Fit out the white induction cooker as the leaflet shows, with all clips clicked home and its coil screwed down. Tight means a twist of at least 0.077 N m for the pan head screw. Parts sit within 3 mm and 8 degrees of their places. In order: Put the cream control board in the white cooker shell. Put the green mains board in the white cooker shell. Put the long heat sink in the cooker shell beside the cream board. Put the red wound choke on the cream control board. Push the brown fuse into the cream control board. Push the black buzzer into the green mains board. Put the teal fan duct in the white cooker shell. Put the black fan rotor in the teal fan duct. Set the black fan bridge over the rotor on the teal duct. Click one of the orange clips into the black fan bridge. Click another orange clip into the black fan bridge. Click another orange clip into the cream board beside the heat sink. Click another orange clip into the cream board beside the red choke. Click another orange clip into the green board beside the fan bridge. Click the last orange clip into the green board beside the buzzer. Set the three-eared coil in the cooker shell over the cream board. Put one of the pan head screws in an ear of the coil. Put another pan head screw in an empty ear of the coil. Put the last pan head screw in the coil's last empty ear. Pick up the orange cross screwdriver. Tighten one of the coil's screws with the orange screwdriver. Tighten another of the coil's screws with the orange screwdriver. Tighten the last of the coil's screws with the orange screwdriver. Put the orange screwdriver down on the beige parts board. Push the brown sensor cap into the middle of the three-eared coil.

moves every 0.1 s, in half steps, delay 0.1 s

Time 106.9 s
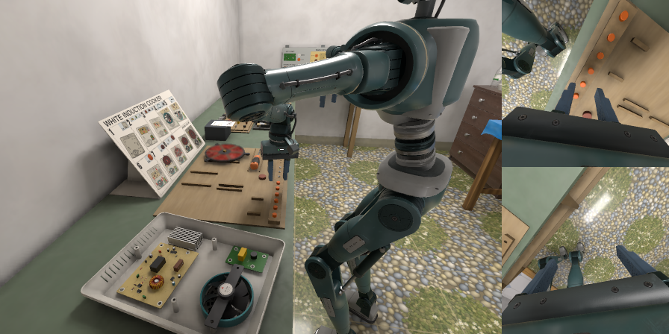C528 R591577549501600500566500575110e664507558 L522608431500600500401500488037e497525367

hold
hold
hold
L498516500502500500492
L498530500
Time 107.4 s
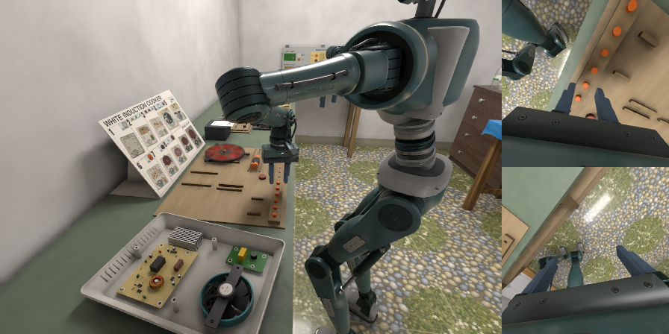C528 R591577548500600500566500575110e664507558 L523612432500600500401500490037e497526369

L498532500
L498526500
L500516500
hold
hold
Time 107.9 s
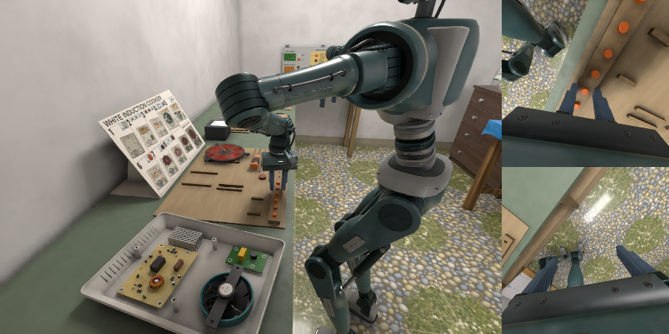C528 R591577548500600500566500575110e664507558 L522618432500600500401500490029e496529371

L500500500500500500478
hold
hold
hold
hold
